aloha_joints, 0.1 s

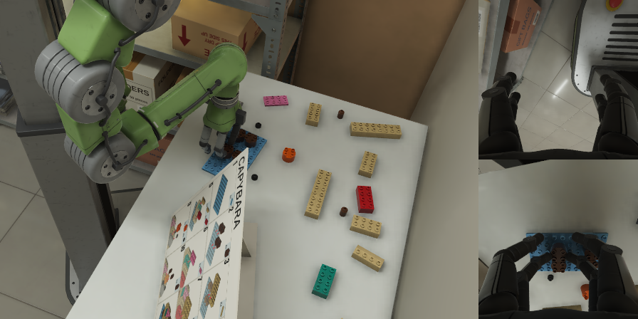R joints -33 -41 31 111 135 127 116, 244 -86 841, -2 0 -100, 61 79 -1, 43, tips 18 -30 147, 18 29 147, -18 20 146, -18 -19 146. L joints -20 -19 -4 30 153 16 -52, -25 261 485, -8 13 -99, 0 -99 -13, 126, tips 18 74 147, 18 -74 147, -18 -74 147, -18 74 147. Torso joints 782. Base. Camera 85 -873 1815, 16 59 -79, 98 -18 6
[-0.353, -0.340, -0.066, 0.516, 2.678, 0.281, -0.901, 1.00, 0.018, 0.074, 0.147, 0.018, -0.074, 0.147, -0.018, -0.074, 0.147, -0.018, 0.074, 0.147, -0.576, -0.717, 0.541, 1.940, 2.365, 2.223, 2.018, 0.34, 0.018, -0.030, 0.147, 0.018, 0.029, 0.147, -0.018, 0.020, 0.146, -0.018, -0.019, 0.146, 0.782, 0.000, 0.000, 0.000]

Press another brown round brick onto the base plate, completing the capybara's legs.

[-0.353, -0.340, -0.066, 0.516, 2.678, 0.282, -0.901, 1.00, 0.018, 0.074, 0.147, 0.018, -0.074, 0.147, -0.018, -0.074, 0.147, -0.018, 0.074, 0.147, -0.577, -0.711, 0.528, 1.936, 2.377, 2.205, 2.030, 0.34, 0.018, -0.030, 0.147, 0.018, 0.029, 0.147, -0.018, 0.005, 0.141, -0.018, -0.005, 0.141, 0.782, 0.000, 0.000, 0.000]
